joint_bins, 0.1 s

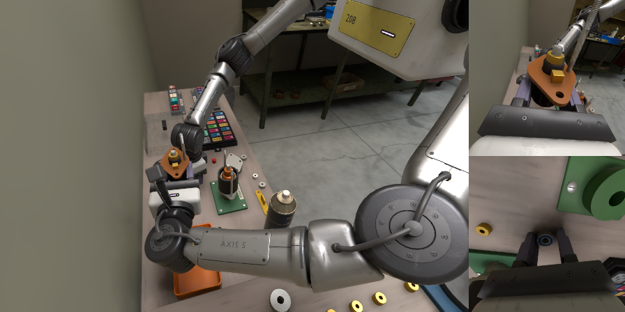R joints 49 11 -82 62 54 -71 34, 523 -45 12, 0 0 -100, 34 -94 0, 35. L joints 52 30 -76 59 -17 69 -114, 562 103 212, -12 -99 0, -99 12 0, 43. Torso joints 521. Base. Camera 542 468 591, -21 -69 -69, -96 27 3

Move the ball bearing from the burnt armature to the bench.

130 132 130 137 128 123 133 95 128 127 128 127 128 128 128 91 128 128 128 128
